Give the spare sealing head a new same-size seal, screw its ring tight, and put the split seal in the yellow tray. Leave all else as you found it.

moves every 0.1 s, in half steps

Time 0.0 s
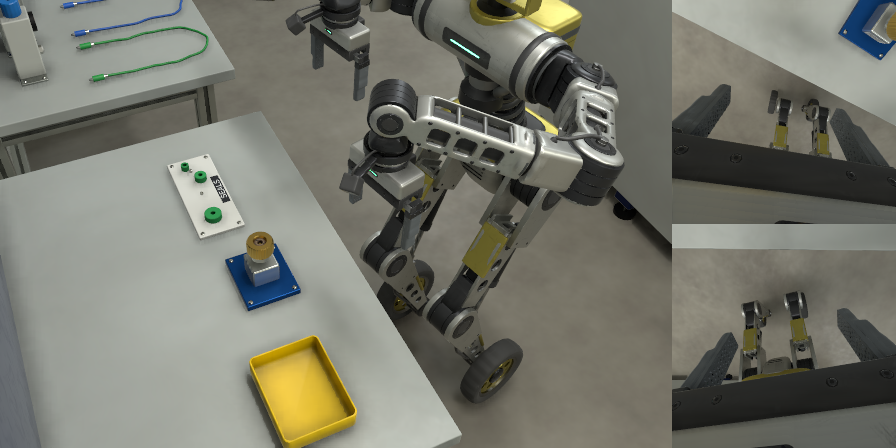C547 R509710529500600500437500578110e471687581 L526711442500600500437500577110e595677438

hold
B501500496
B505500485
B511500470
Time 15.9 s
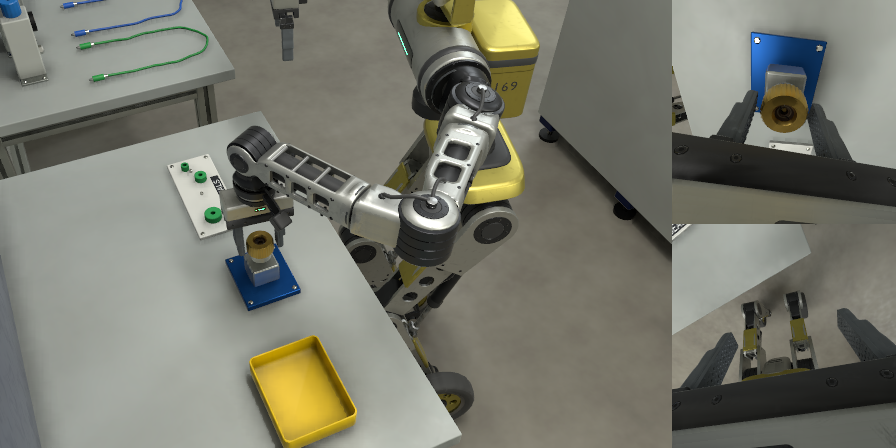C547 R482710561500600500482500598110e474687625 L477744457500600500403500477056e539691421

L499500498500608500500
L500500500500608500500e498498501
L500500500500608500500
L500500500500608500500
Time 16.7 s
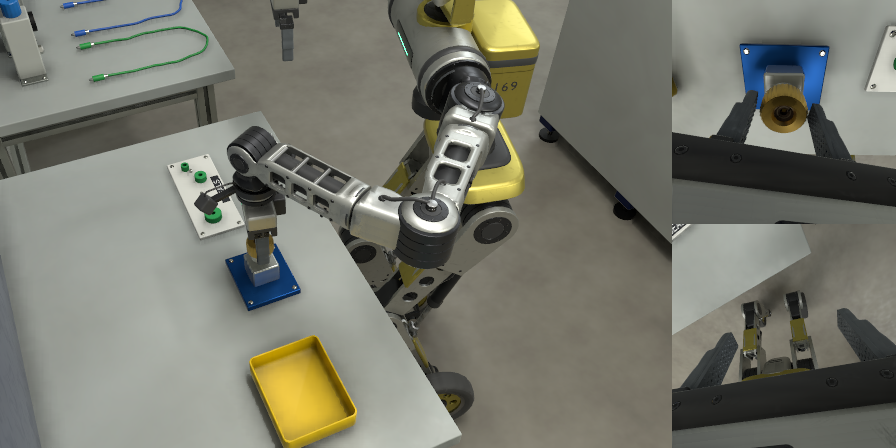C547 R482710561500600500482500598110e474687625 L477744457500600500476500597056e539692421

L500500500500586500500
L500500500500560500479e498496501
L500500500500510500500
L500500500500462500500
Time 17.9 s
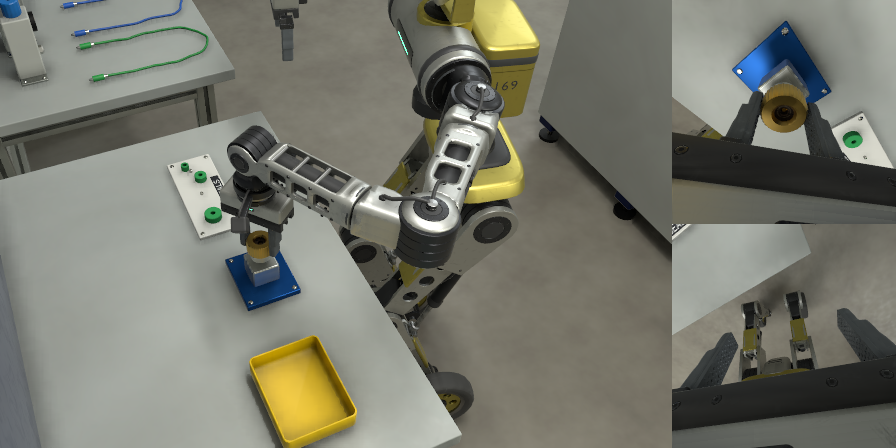C547 R482710561500600500482500598110e474687625 L477744456500600500406500533046e540691421

L500500500500392500500
L500500500500392500500
L500500500500390500500
L500500500500390500500
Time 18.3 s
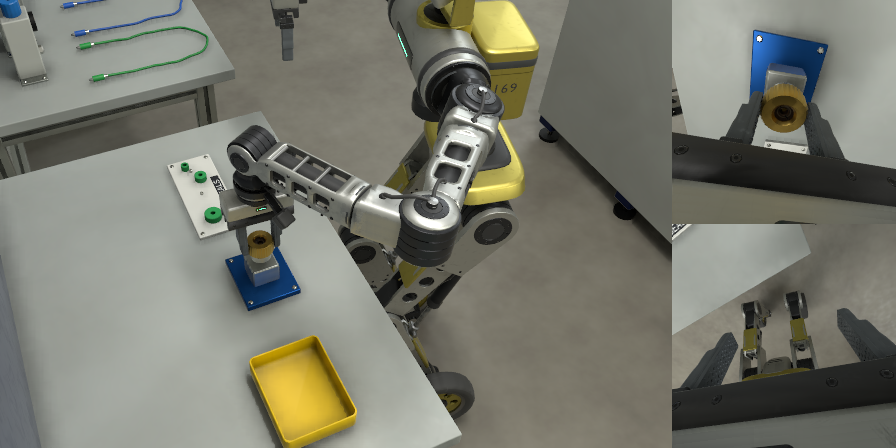C547 R482710561500600500482500598110e474688625 L477744456500600500408500462046e539691421

L500500500500392500500e500494500
L500500500500392500500
L500500500500392500500
L500500500500392500500
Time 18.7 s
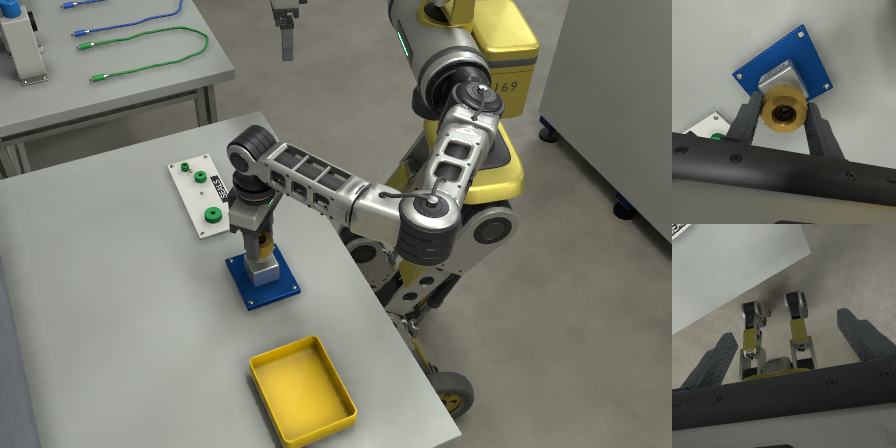C547 R482710561500600500482500598110e474687625 L477744456500600500476500403046e539691421

L500500500500392500500e498496501
L500500500500392500500
L500500500500392500500
L500500500500392500500e501492502
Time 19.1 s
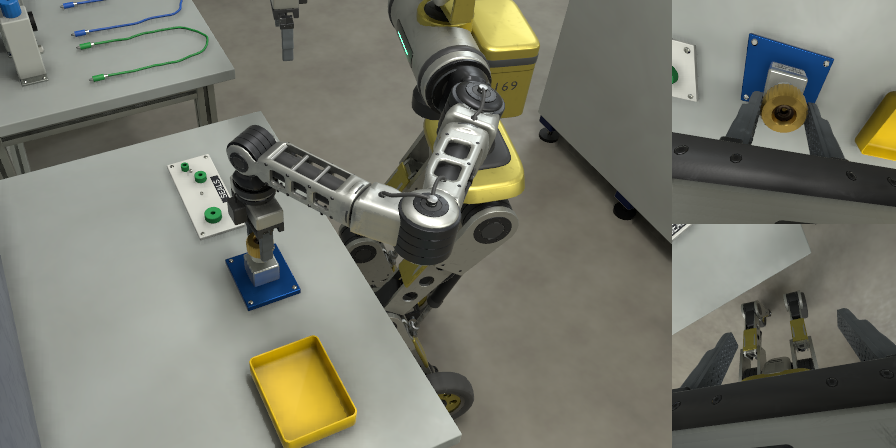C547 R482710561500600500482500598110e474687625 L477744456500600500556500417046e539690421

L500500500500392500500
L500500500500392500500
L500500500500392500500
L500500500500392500500
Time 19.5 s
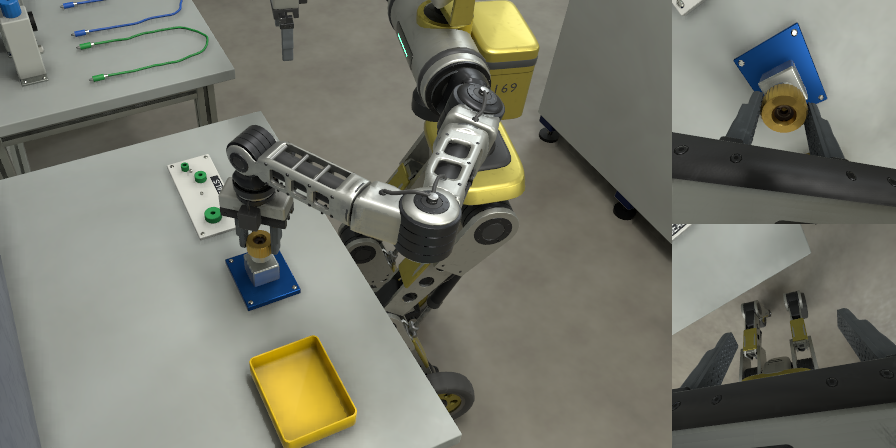C547 R482710561500600500482500598110e474688625 L477744456500600500597500475046e539689421

L500500500500392500500
L500500500500394500500e500494500
L500500500500412500500
L500500500500436500500
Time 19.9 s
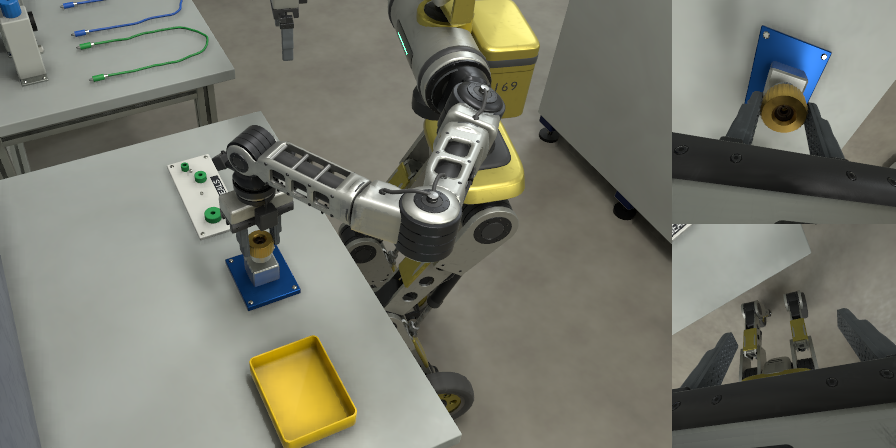C547 R482710561500600500482500598110e474687625 L477744456500600500582500557046e540689421

L500500500500466500500
hold
hold
L500500500500524500510
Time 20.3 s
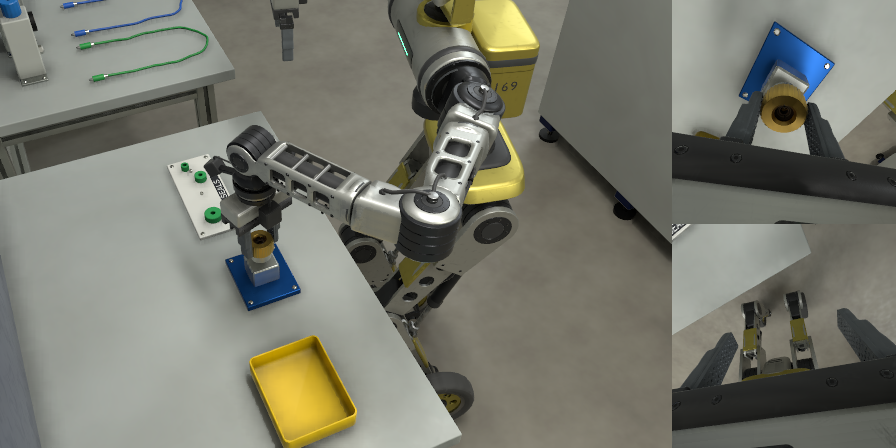C547 R482710561500600500482500598110e474687625 L477744456500600500572500569046e540689421

L500500500500552500500
L500500500500578500500
L500500500500598500500
L500500500500606500500e498500501
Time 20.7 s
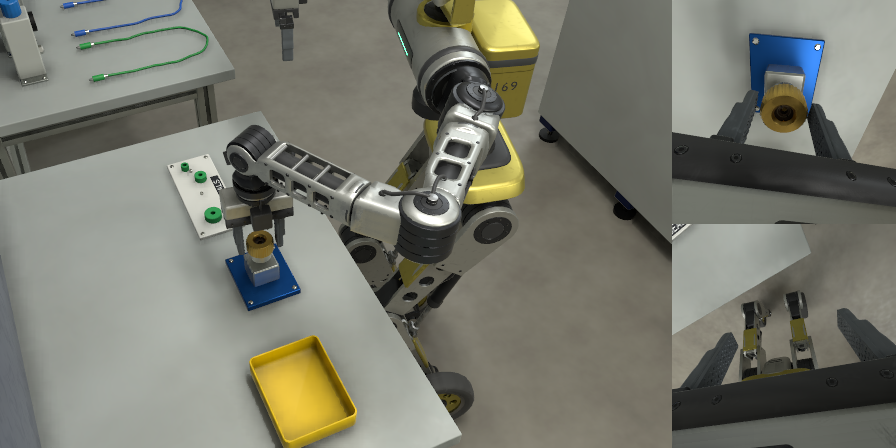C547 R482710561500600500482500598110e474687625 L477744457500600500598500520056e539690421

L500500500500608500500
L500500500501608502500
L500500500500608500500e502500499
L500500500500608500500
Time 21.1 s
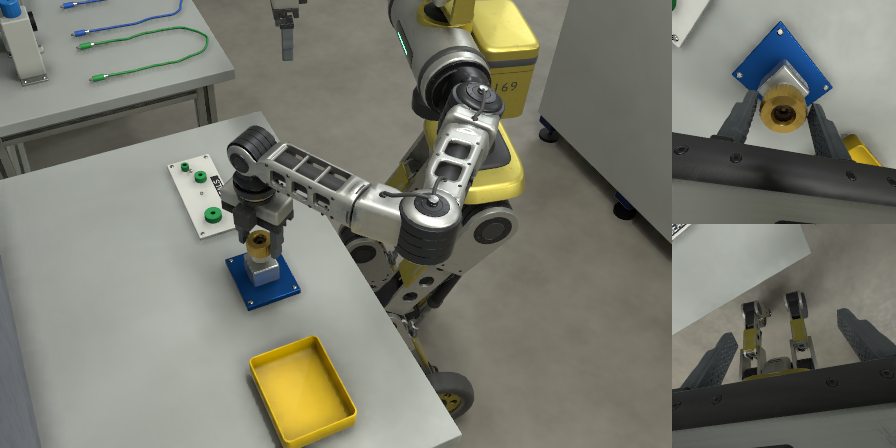C547 R482710561500600500482500598110e474687625 L477744456500600500581500441056e539690421

L498500501500608500500
L499502498500608500500
L500500500500608500500e500498500
L500500500500608500500
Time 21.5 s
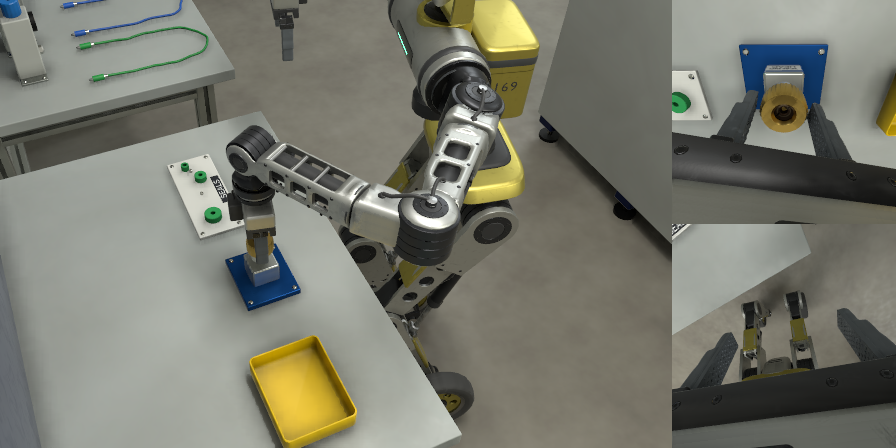C547 R482710561500600500482500598110e474687625 L477744456500600500521500402056e539690421

L500500500501608502500
L500500500500608500500
L500500500500608500500e498500501
L500500500500608500500
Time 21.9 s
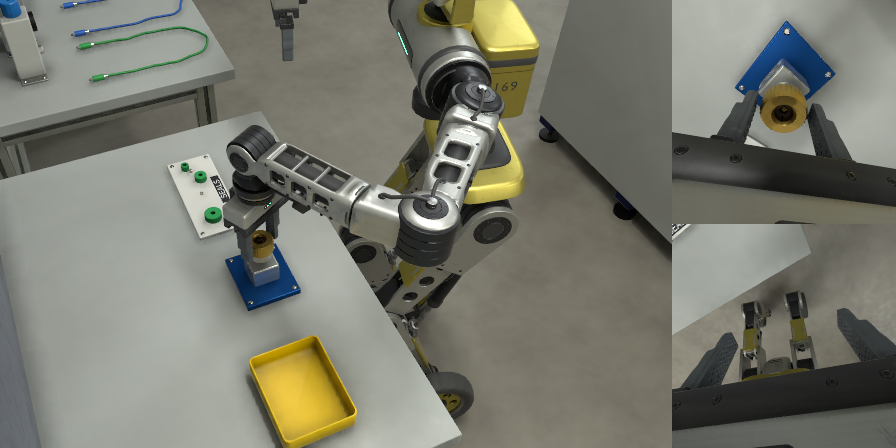C547 R482710561500600500482500598110e474687625 L477744456500600500434500425056e539691421

L500500500500608500500
L500500500500608500500
L500500500500608500500e498498501
L502500499500608500500
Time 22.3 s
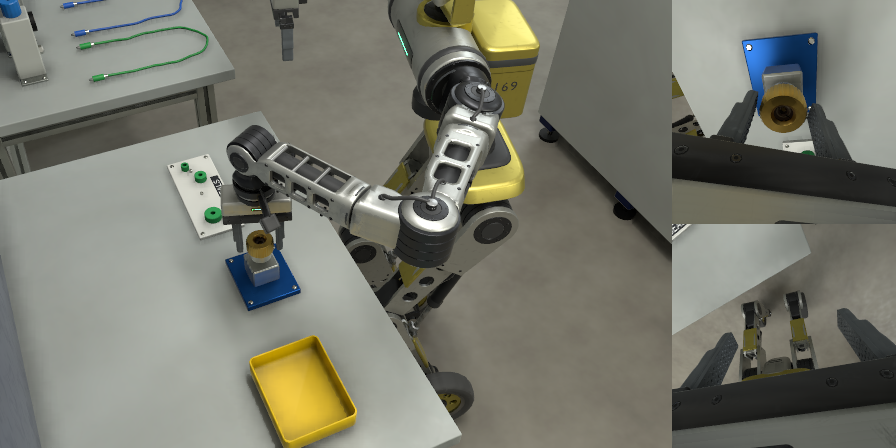C547 R482710561500600500482500598110e474687625 L477744456500600500401500488056e539691421

L500500500500608500500
L500500500500608500500
L500500500500608500500e498498501
L500500500500608500500
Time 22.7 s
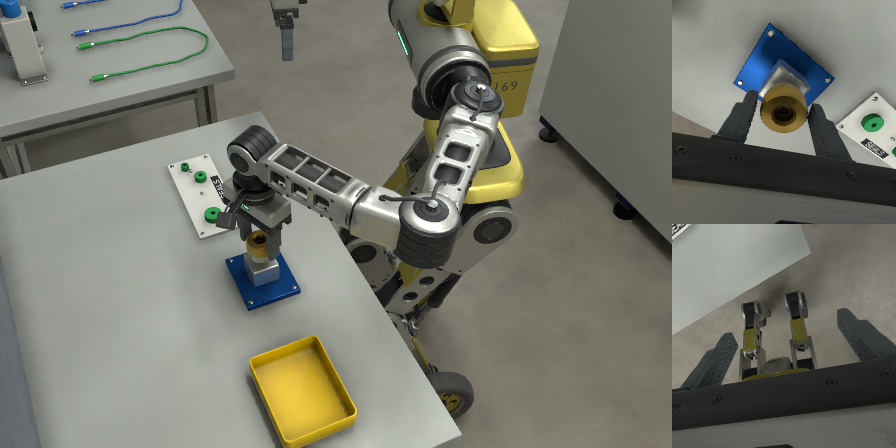C547 R482710561500600500482500598110e474687625 L477744456500600500431500572056e540692421

L500500500500608500500
L500500500500608500500
L500500500500604500500
L500500500500586500500e498498501
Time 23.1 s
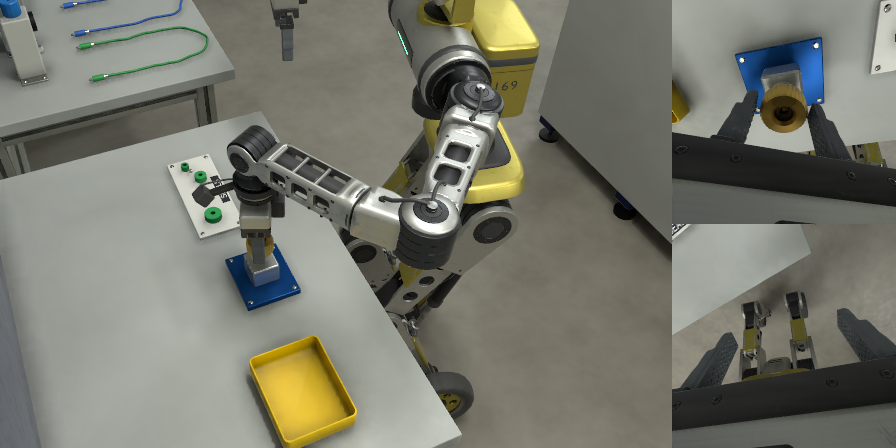C547 R482710561500600500482500598110e474687625 L477744457500600500506500600056e539693421

L500500500500560500479
L500500500500510500500
L500500500500462500500
L500500500500424500500
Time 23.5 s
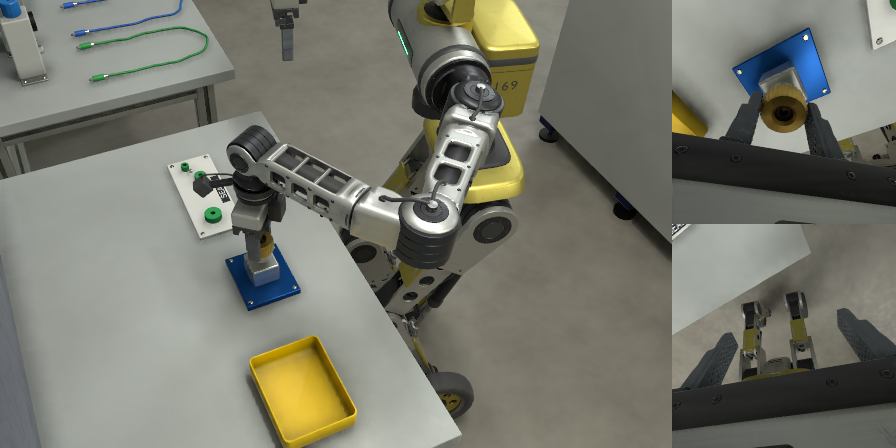C547 R482710561500600500482500598110e474687625 L477744456500600500517500599046e539692421

L500500500500400500500e498496501
L500500500500392500500
L500500500500392500500
L500498500500392500500e501492502
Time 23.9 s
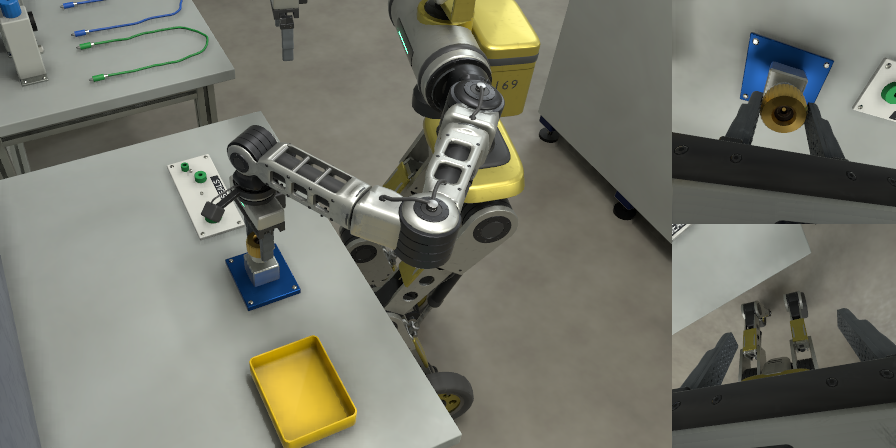C547 R482710561500600500482500598110e474687625 L477744456500600500442500581046e540692421

L500498500500392500500
L500498500500392500500
L500498500500392500500
L500498500500392500500
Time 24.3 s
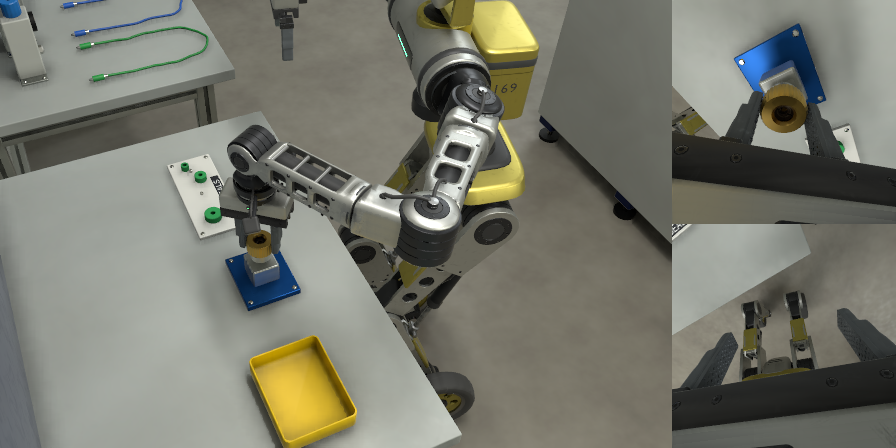C547 R482710561500600500482500598110e474688625 L477744456500600500401500512046e540691421

L500498500500392500500
L500498500500392500500e500494500
L500498500500392500500
L500498500500392500500
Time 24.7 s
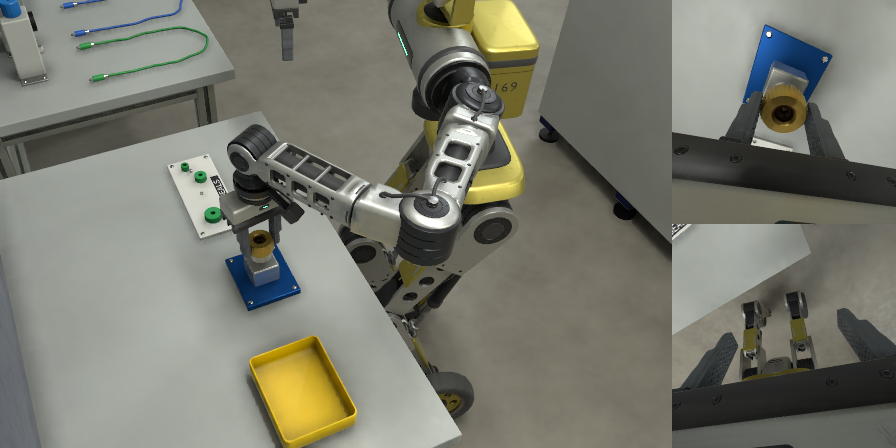C547 R482710561500600500482500598110e474687625 L477744456500600500424500435046e539691421

L500498500500392500500
L500496500500392500500e498496501
L500496500500392500500
L500496500501392502500
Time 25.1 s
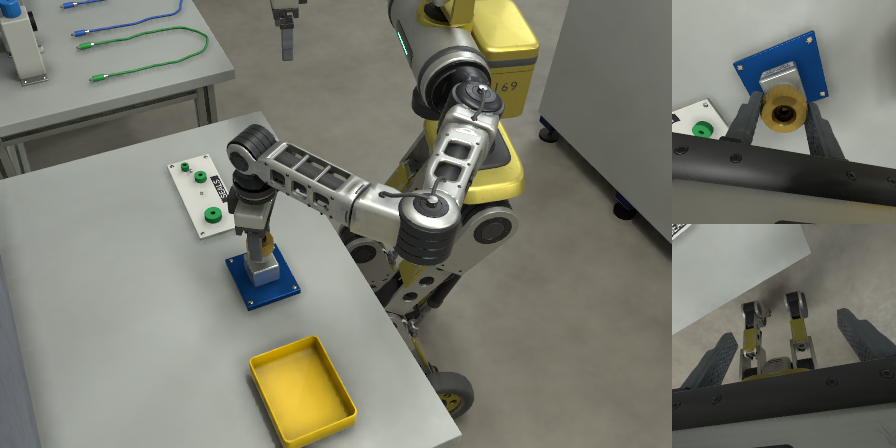C547 R482710561500600500482500598110e474687625 L477744456500600500486500401046e539690421

L500496500501392502500e503490501
L500496500500392500500
L500496500500390500500
L500496500500390500500
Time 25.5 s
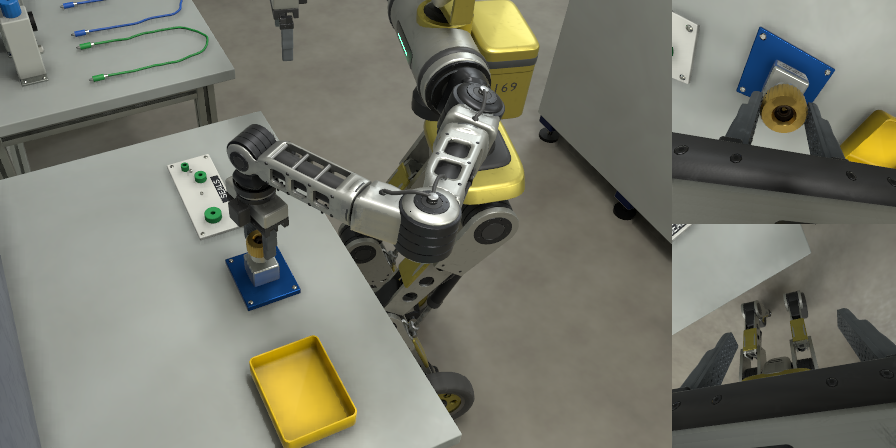C547 R482710561500600500482500598110e474687625 L477744457500600500572500430046e540689421

L499496498500392500500
L499496498500392500500
L499496498500392500500e500494500
L500494500500392500500
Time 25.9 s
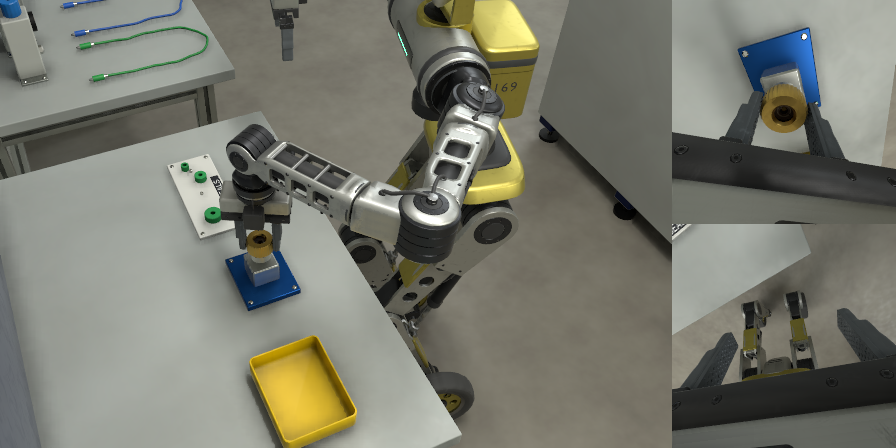C547 R482710561500600500482500598110e474687625 L477744457500600500600500506046e539689421

L500494500500396500500
L500498500500414500500
L500500500500436500500
L500500500500466500500
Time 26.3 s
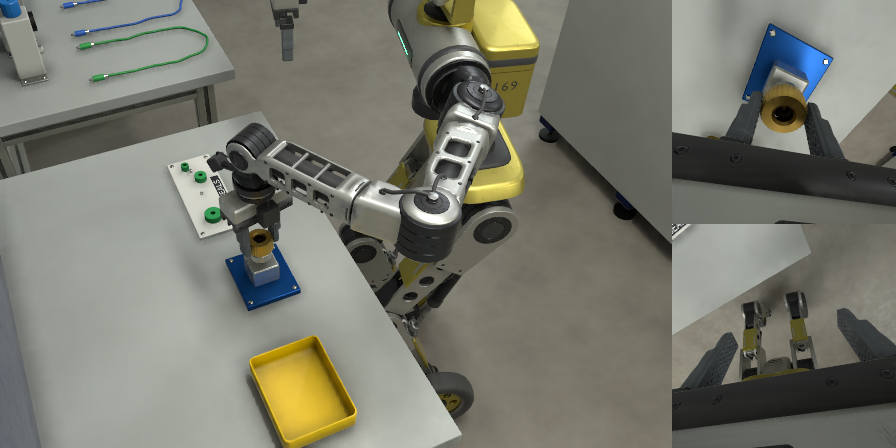C547 R482710561500600500482500598110e474687625 L477743456500600500579500562046e539689421

L500500500500490500500
L500500500500498500500
hold
L500496500
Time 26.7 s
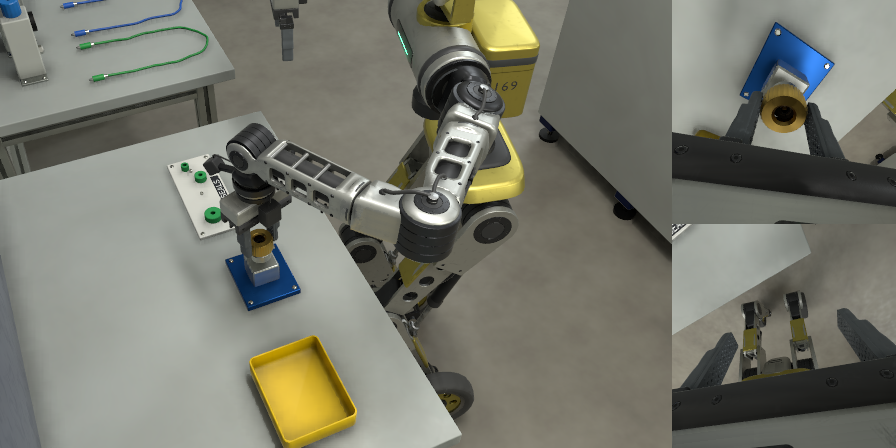C547 R482710561500600500482500598110e474687625 L477743456500600500572500569046e539689421

L500482500
L497468499e499484503
L478460490500502500500e486480508
L455460477500504500500e471482514
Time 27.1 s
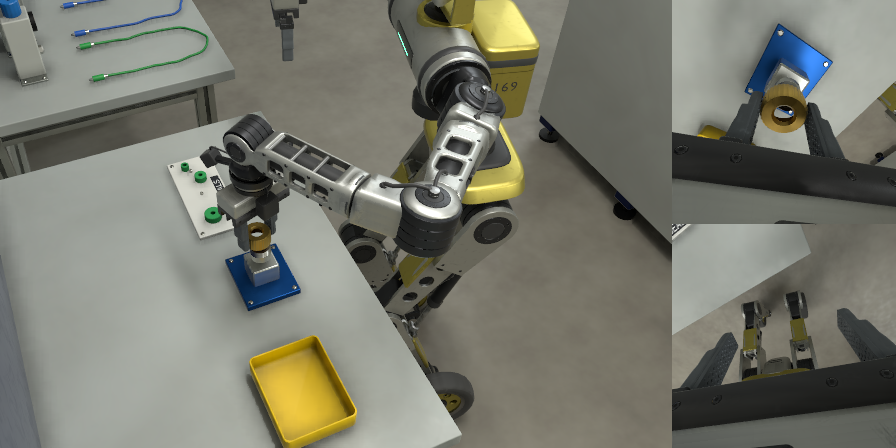C547 R482710561500600500482500598110e474687625 L475737455500600500572500569046e538686422

L433476467500508500500
L420496461500508500500
L420526461498508501500
L433554467498510501500
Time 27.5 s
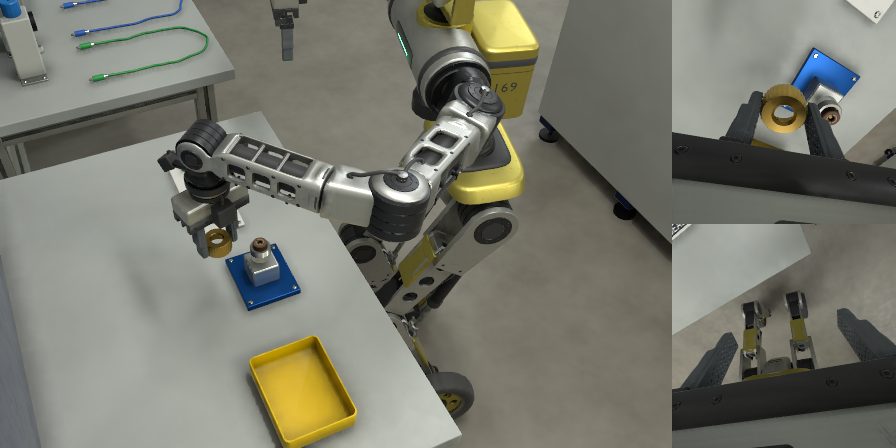C547 R482710561500600500482500598110e474687625 L460735449501600501576499565046e527686427

L459580480498510501500
L483594491499508503500
L498594497499508503500
L502584499500510500500
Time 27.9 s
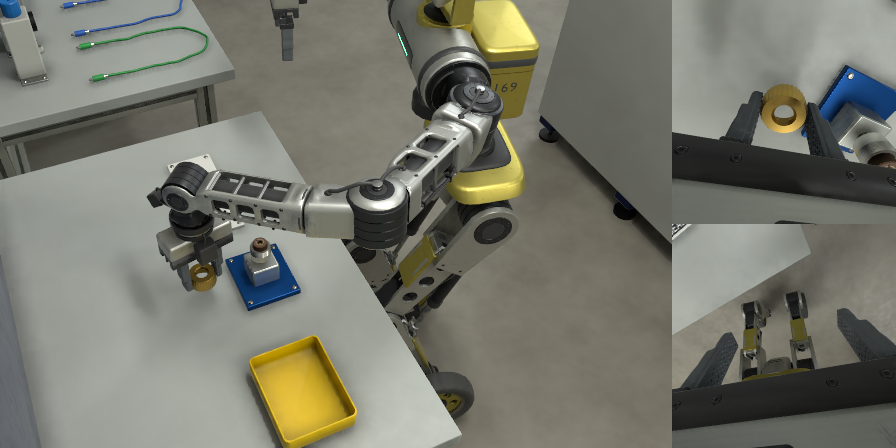C547 R482710561500600500482500598110e474687625 L453753445500600500580500560046e523693429

L501560502500508500500
L500536500500504500513
L500516500500502500500
hold
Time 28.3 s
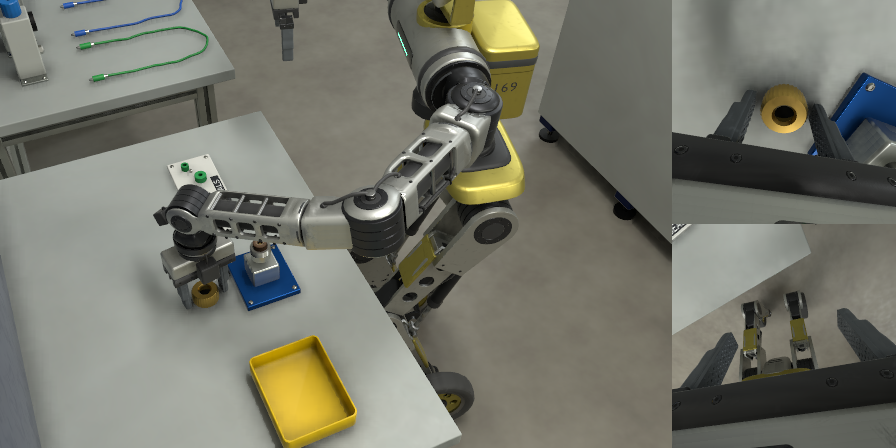C547 R482710561500600500482500598110e474687625 L453764445500600500583500556060e522697429

L501502502
hold
L502500499
hold
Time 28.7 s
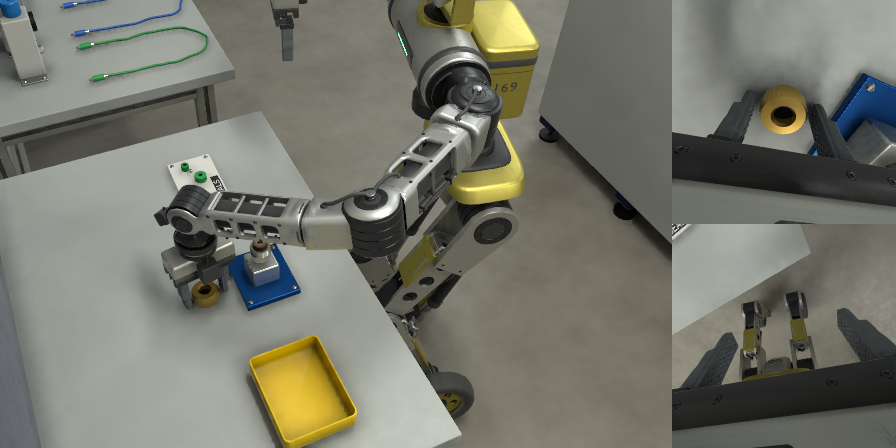C547 R482710561500600500482500598110e474687625 L453765445500600500583500556059e522697429

hold
hold
L500482500500502500500
L500460500500504500500e502480499
L500432500500508500500e506466499
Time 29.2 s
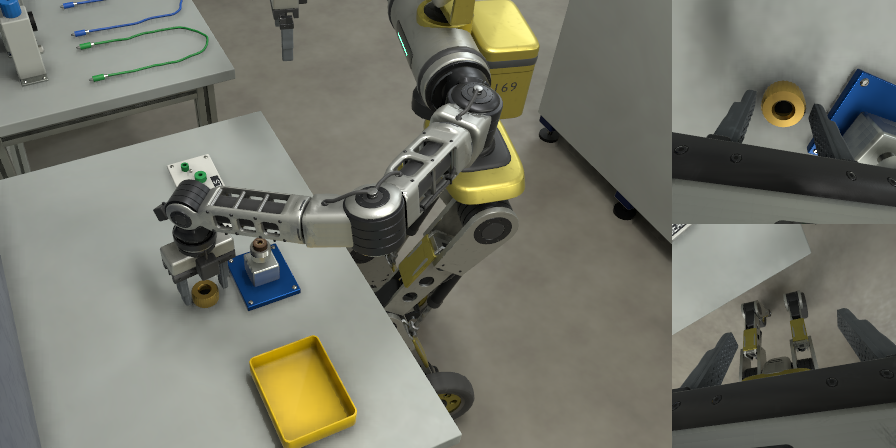C547 R482710561500600500482500598110e474687625 L453760445500600500584500554059e522695429

L501412502500508500500
L510404506500508500500
L522408510500510500485
L548432523500510500500
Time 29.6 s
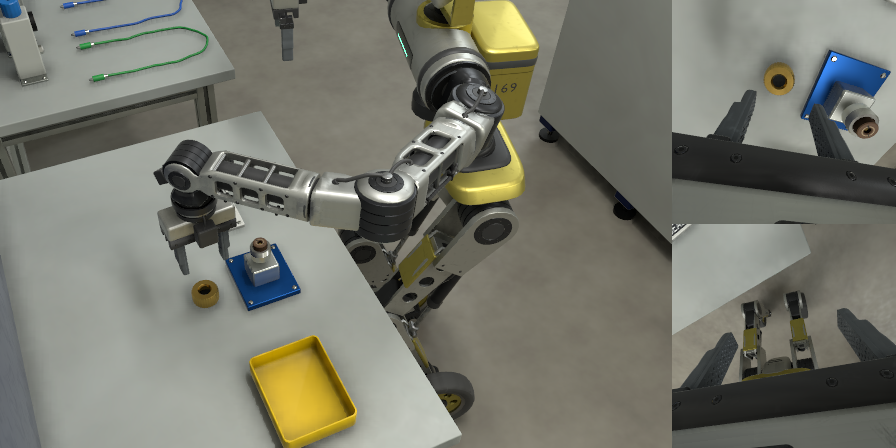C547 R482710561500600500482500598110e474688625 L455740446500600500587500548058e525687428

L574458536500508500500
L586482541499508498500
L583498540501508497500
L558516529502508499500
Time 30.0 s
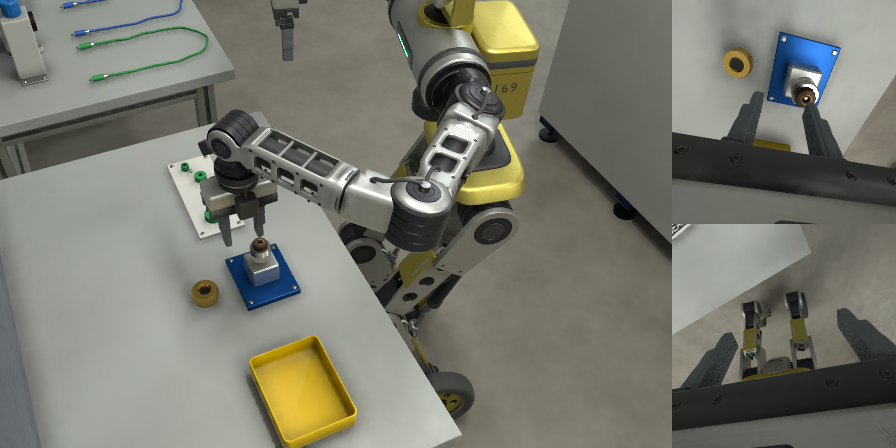C547 R482710561500600500482500598110e474688625 L473735454500600499591501543044e537686422

L531526517502506499500
L513520506
hold
L500502500
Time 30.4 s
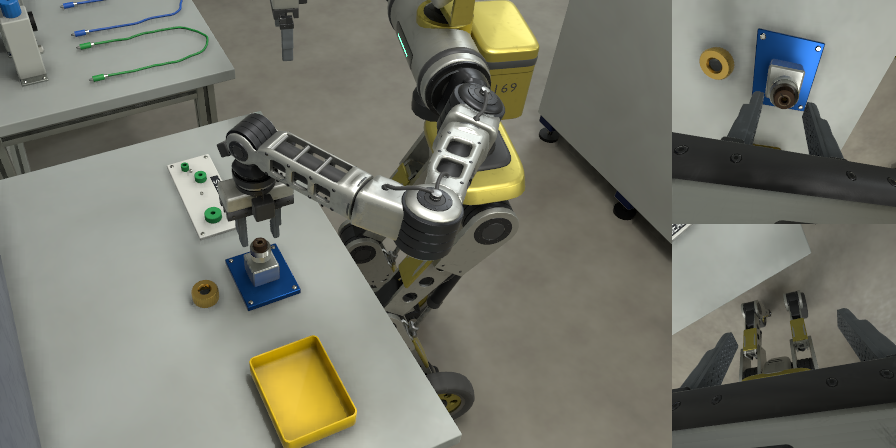C547 R482710561500600500482500598110e474688625 L477738456500600500592500540044e540688421

hold
L500502500
L500508500
L500516500
L500518500
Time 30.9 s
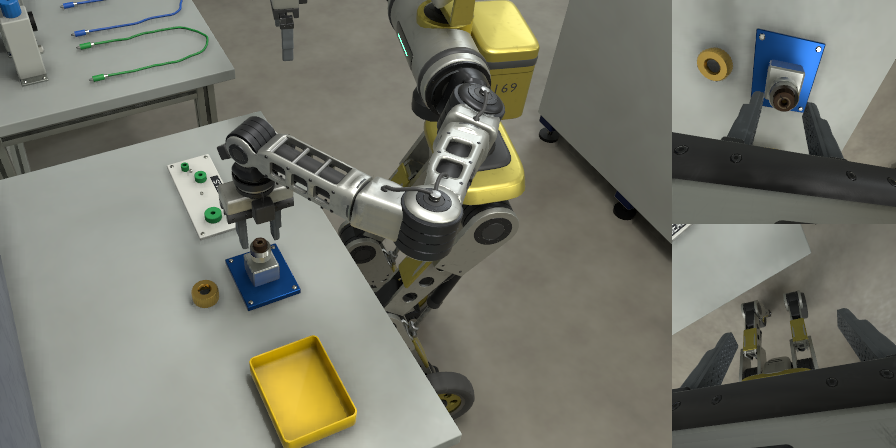C547 R482710561500600500482500598110e474688625 L477740456500600500592500540044e540689421

L500516500
L500510500
hold
hold
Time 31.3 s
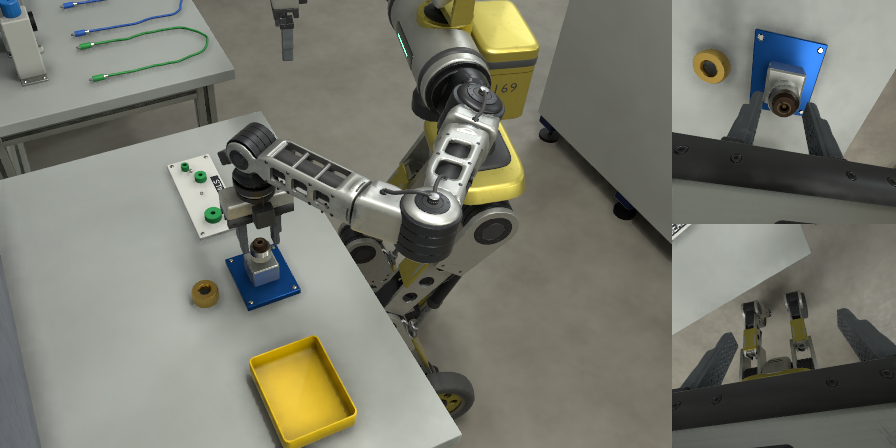C547 R482710561500600500482500598110e474688625 L477742456500600500592500540044e540689421

L500500500500500500470
hold
hold
hold
L500498500
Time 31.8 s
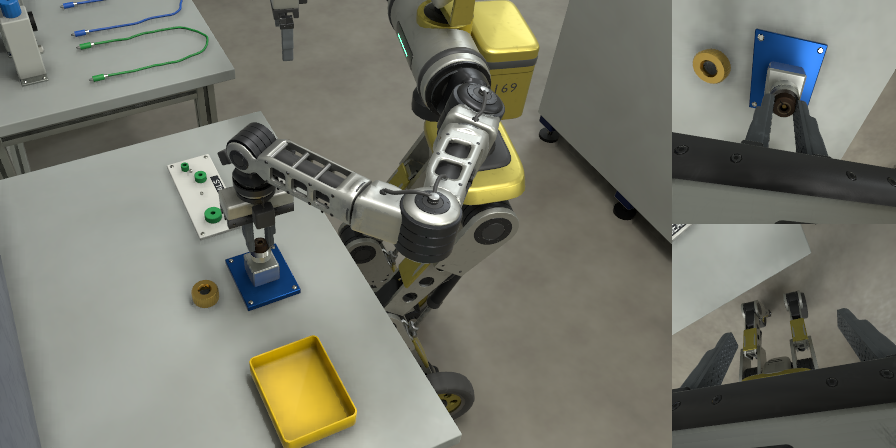C547 R482710561500600500482500598110e474688625 L477742456500600500592500540023e540689421

L500488500
L500478500e501484502
L500472500e503482501
L501470495e504488500
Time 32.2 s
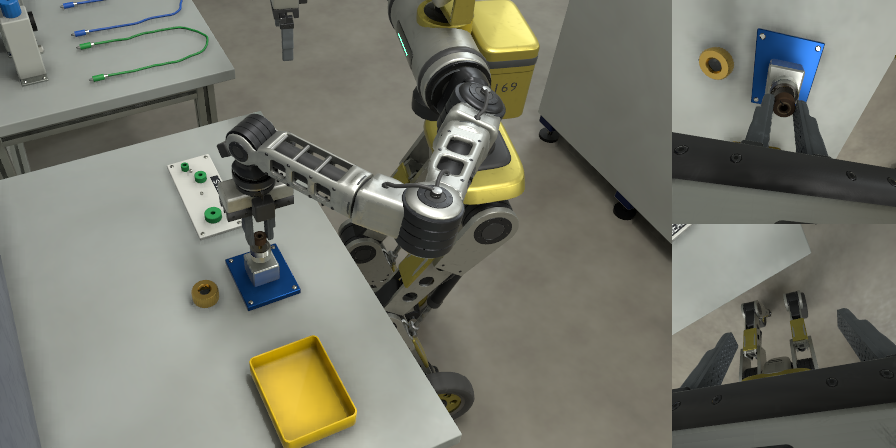C547 R482710561500600500482500598110e474687625 L477737456500600500592500540023e540687421

L508474474e518496495
L517484449e531508489
L523496427e545514486
L526508413
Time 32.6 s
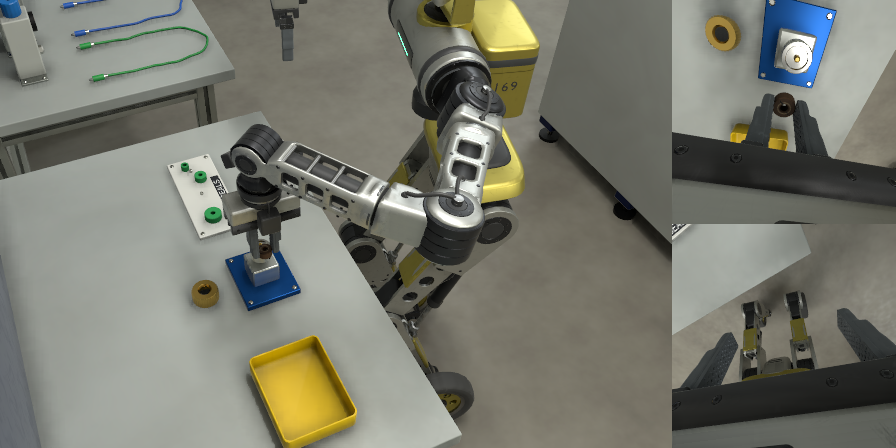C547 R482710561500600500482500598110e474687625 L481735444500600500592500540023e546688419

L529512410
L529512410
L529512410
L529512410
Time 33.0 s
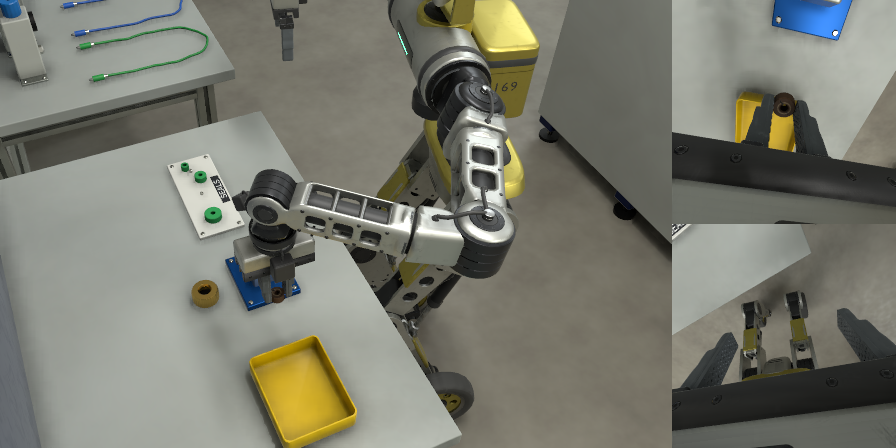C547 R482710561500600500482500598110e474687625 L486737426500600501592500540023e557692417

L529514410
L528518412
L525534423
L520546438
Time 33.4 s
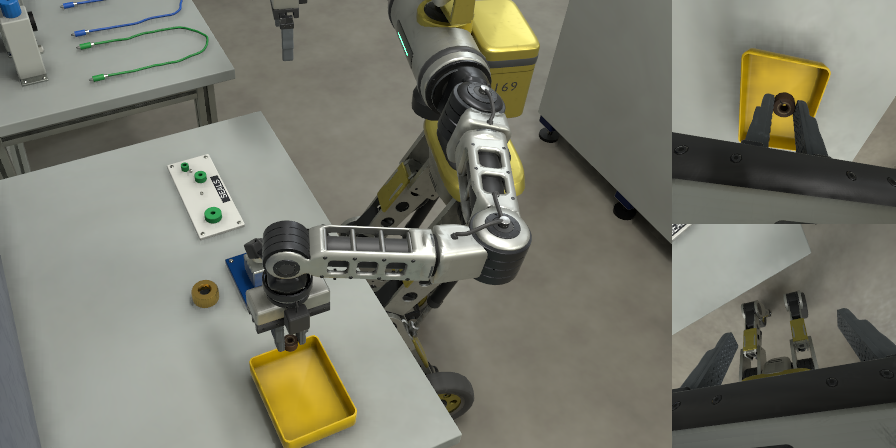C547 R482710561500600500482500598110e474687625 L493744405500600501592500540023e563694416

L510546462
L504536484
L501520497
L500506500
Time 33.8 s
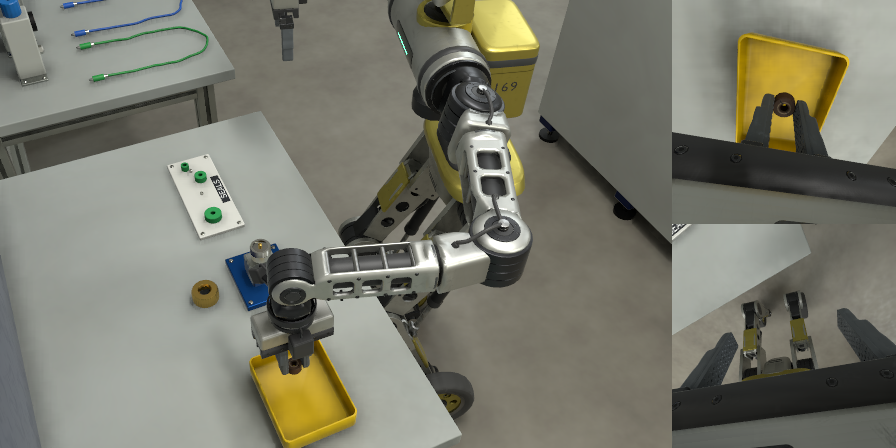C547 R482710561500600500482500598110e474687625 L494750402500600500592500540023e564696416

hold
hold
L500514500
L500528500
L500544500
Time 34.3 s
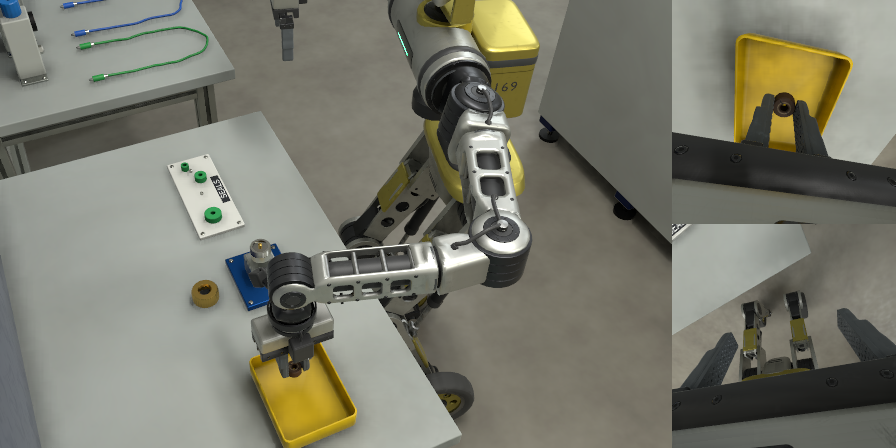C547 R482710561500600500482500598110e474687625 L494753402500600500592500540023e564696416

L500552500
L500542500
L500526500500500500515
L500512500
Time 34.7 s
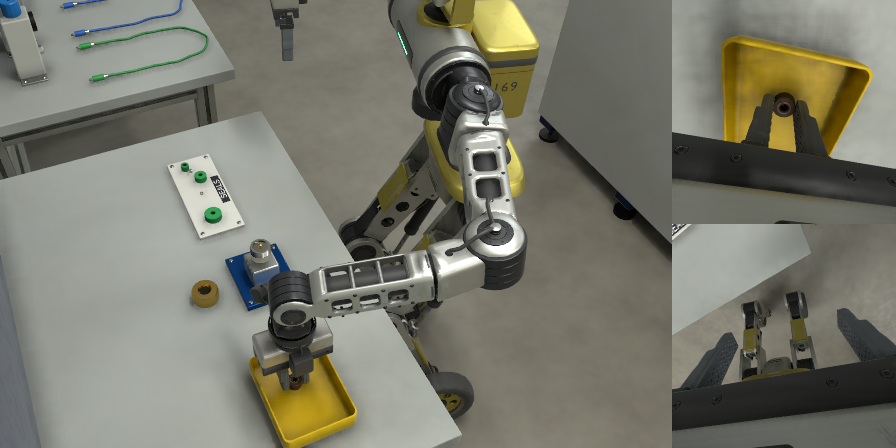C547 R482710561500600500482500598110e474687625 L494762402500600500592500540031e564697416

hold
hold
L500496500
L500482500
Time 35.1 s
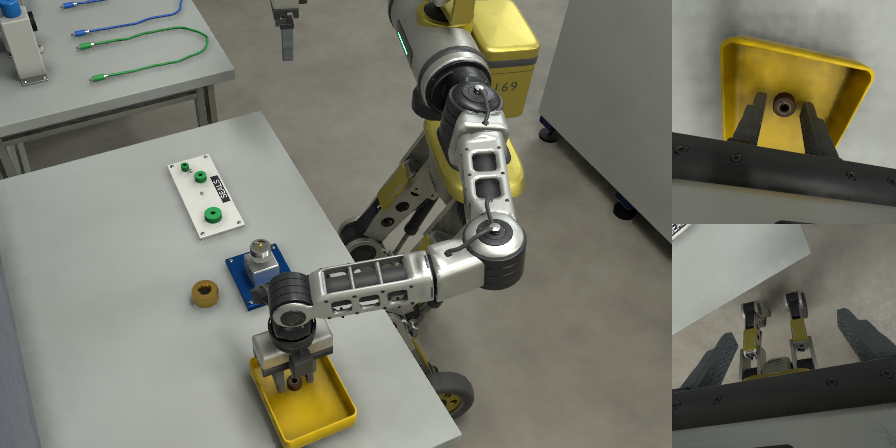C547 R482710561500600500482500598110e474687625 L494762402500600500592499540038e563697416

L499462503
L497434511
L492416523500502500500
L483428551500504500500
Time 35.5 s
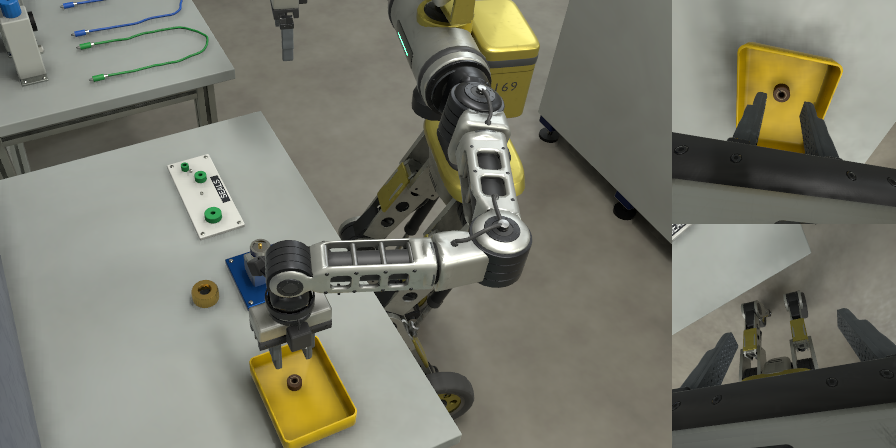C547 R482710561500600500482500598110e474687625 L492747406500600500592500539038e564696416

Re501500502 L474452579500504500500e482482501
L470468593500504500500
L469474599500504500500
L469480599502504499500
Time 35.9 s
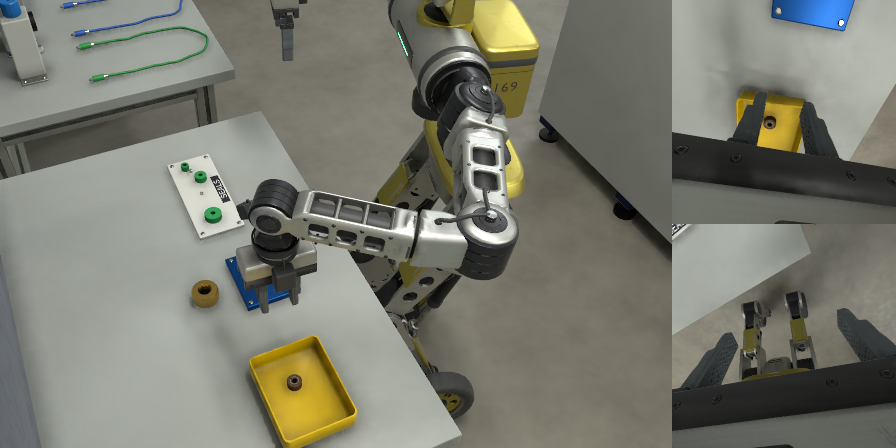C547 R482710561500600500482500598110e474687625 L486740426500600499593500536038e559692417

L469480599502504499500
L468482597500504500500
L463484597500506500500
L461490596e435474519
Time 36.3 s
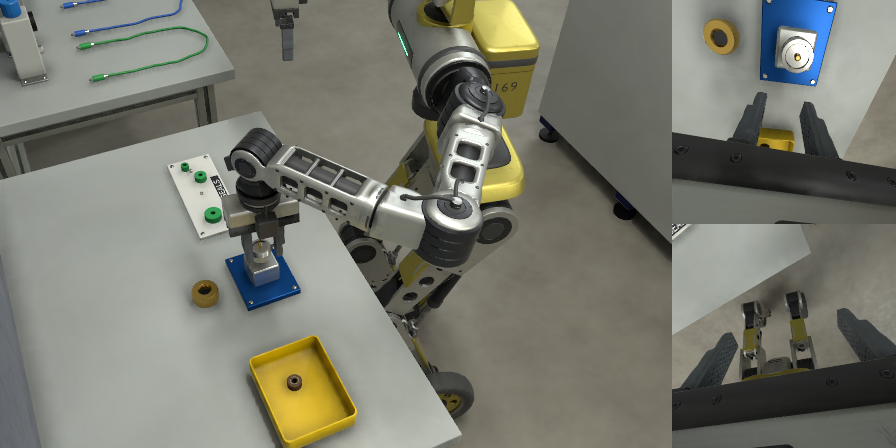C547 R482710561500600500482500598110e474687625 L479736448500600499594500533038e546689419

L459496597503504501500
L458500596503504501500
L454506593502504499500
L451512591500504500500
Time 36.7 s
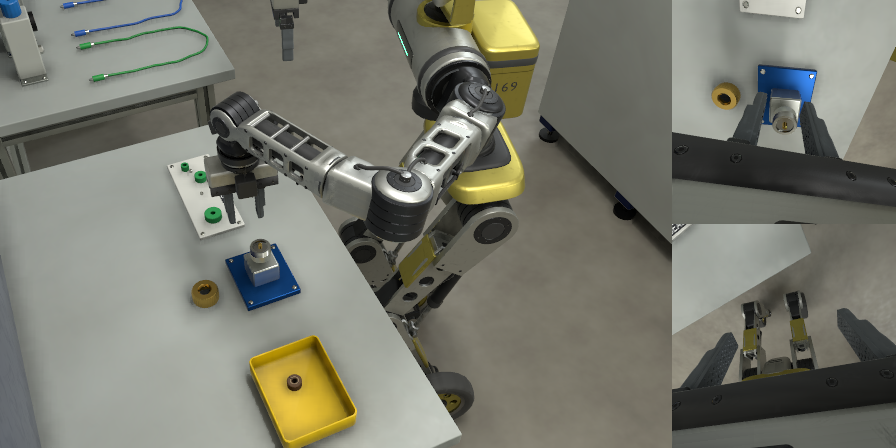C547 R482710561500600500482500598110e474687625 L469737469501600500595500530038e529685426

L449516592500506500500
L448518590501506502500
L447520588501504502500
L448520585501504502500e434500566
